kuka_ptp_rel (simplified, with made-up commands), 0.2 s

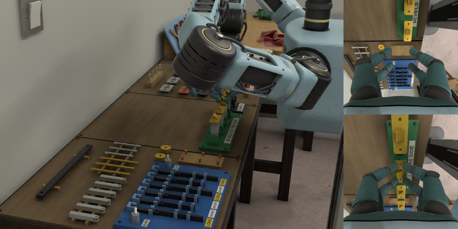R joints 134 29 -110 134 -59 68 92, 280 -55 95, 1 0 -100, -100 1 -1, 8, tips 19 -13 129, 19 11 128, -19 11 129, -19 -13 129. L joints 115 49 -83 131 -60 99 -96, 303 129 173, 0 0 -100, -100 2 0, 34, tips 19 25 131, 19 -25 131, -19 -25 131, -19 25 131. Torso joints 586. Base. Camera 90 1297 573, 23 -90 -37, -97 -26 2

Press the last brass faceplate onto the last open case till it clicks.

R: PTP_REL {A1 -0.02, A2 -0.01, A3 -0.03, A4 0.02, A5 -0.06, A6 -0.04, A7 0.03}
R: GRIP(19.7)
R: SET_thumb({thumb_x 0.0, thumb_y -12.8, thumb_z 3.0})
R: SET_index({index_x 0.0, index_y 16.3, index_z 5.0})
R: SET_middle({middle_x 0.0, middle_y 17.5, middle_z 5.5})
R: SET_ring({ring_x 0.0, ring_y -17.8, ring_z 5.2})
L: GRIP(34.1)
